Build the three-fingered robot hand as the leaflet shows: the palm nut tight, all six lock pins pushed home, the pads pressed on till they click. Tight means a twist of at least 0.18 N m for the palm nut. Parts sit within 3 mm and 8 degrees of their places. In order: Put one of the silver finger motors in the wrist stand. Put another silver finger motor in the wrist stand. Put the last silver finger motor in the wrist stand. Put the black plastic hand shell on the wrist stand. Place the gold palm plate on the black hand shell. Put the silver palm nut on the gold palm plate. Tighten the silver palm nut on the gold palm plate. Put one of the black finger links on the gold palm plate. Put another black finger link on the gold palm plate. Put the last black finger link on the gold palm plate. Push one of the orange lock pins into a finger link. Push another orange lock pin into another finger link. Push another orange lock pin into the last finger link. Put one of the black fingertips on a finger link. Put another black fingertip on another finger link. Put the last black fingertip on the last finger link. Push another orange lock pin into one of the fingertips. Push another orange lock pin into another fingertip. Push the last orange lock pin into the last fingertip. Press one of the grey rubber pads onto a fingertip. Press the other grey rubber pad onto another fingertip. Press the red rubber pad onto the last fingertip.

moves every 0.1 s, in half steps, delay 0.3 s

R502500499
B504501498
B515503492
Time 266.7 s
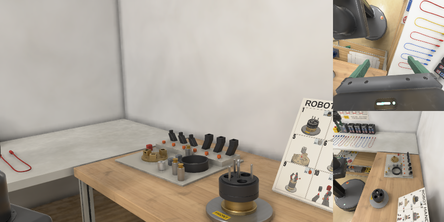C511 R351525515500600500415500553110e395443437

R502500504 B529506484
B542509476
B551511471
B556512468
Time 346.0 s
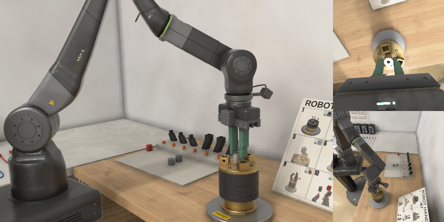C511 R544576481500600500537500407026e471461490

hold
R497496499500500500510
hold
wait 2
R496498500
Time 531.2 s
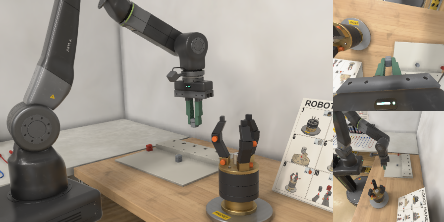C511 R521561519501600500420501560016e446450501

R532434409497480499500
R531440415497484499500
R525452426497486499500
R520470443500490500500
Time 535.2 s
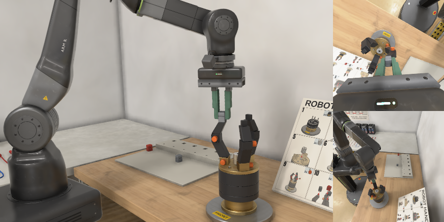C511 R534552485502600502407501538017e451451490

R496514502
R496508502
R496502502
R496494502
R496490502
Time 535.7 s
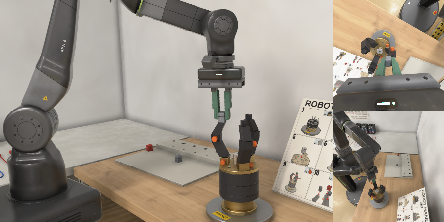C511 R534552485502600502407501538017e451451490

R496486502
hold
hold
hold
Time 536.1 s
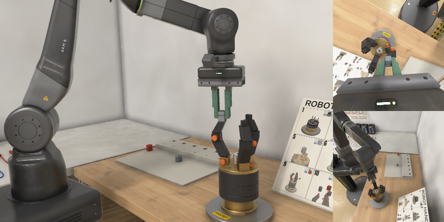C511 R534551485502600502407501538017e451451490

R496498500
R496504500
hold
R498502501
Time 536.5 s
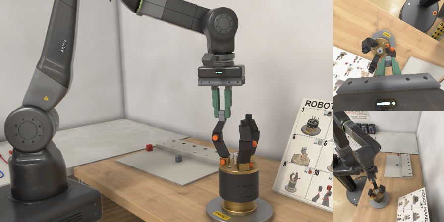C511 R534551485502600502407501538017e451451490

hold
hold
R498500501500500500513
hold
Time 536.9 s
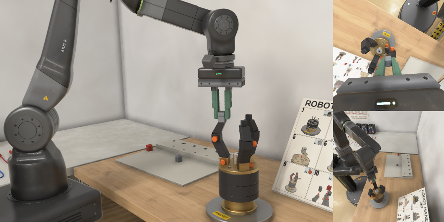C511 R534552485501600502407500538017e451451490

hold
hold
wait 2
R496496500
R496482500
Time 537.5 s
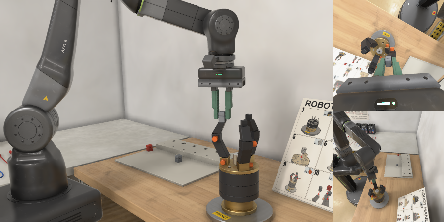C511 R534552485501600502407500538030e451451490

R497466499
R498448501
R497440504
R493452513
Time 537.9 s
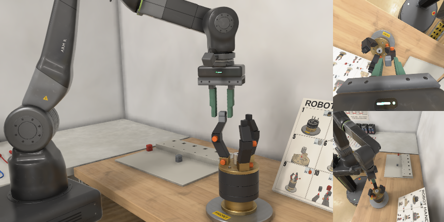C511 R534550485501600502407500538030e451451490

R490472525500498500500
R485500550500490500500
R478526576500484500500
R472548595500478500500
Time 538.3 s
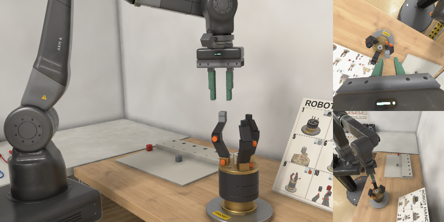C511 R533539486501600502407500538030e446449490

R470558603500472500500
R468564604500468500500
R468566604500468500500
R469566606500466500500
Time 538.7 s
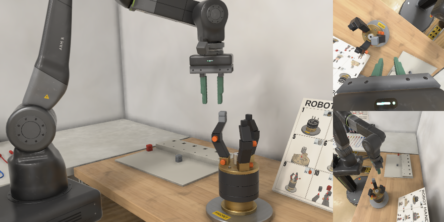C511 R528548507500600502402500522030e445449496

R469564606500464500500
R471564605500464500500
R470566603500464500500
R469566606502464499500
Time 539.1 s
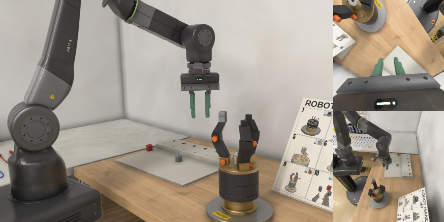C511 R522561527500600501400500499030e447451503

R469566606502464499500
R471564605500466500500
R470566603500468500500
R471566602502468499500
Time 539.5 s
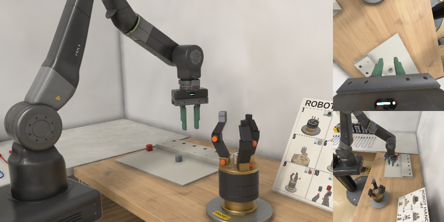C511 R516576550500600501404500472030e452456517

R473566597502472499500
R477562582502478499500
R482556561502484499500
R490542534502492499500
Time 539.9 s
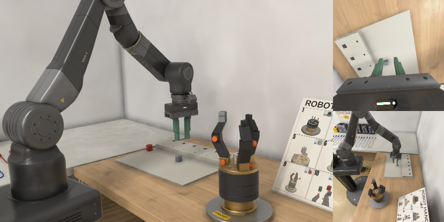C511 R509592575500600500415500448030e456468537

R496528513
R499512503
hold
hold
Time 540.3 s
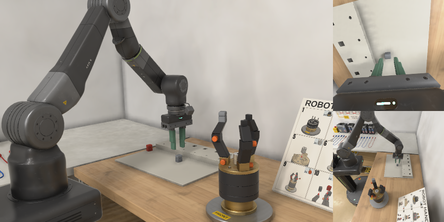C511 R506602584500600500419500442030e457474546

hold
hold
R499500498
R501500497
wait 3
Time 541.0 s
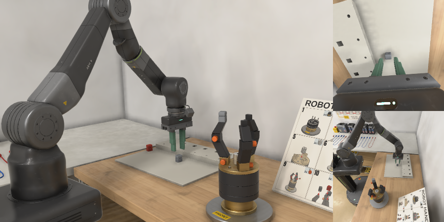C511 R507603584500600500419500442030e457475546

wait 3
R499508498500498500504
R499520498
R499530498500498500500
R499536498
R499530498
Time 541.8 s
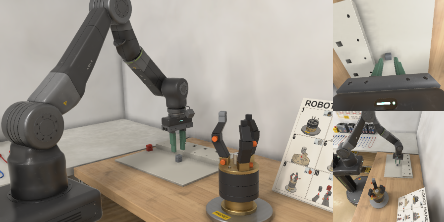C511 R507604584500600500419500441030e458475546

R499520498
hold
hold
hold
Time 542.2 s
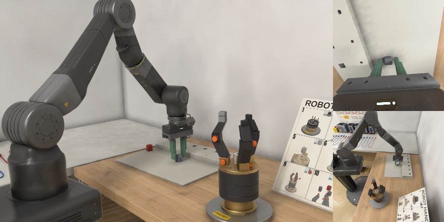C511 R507611584500600500420500440034e460480550

R499500498500500500466
hold
hold
hold
R497498499
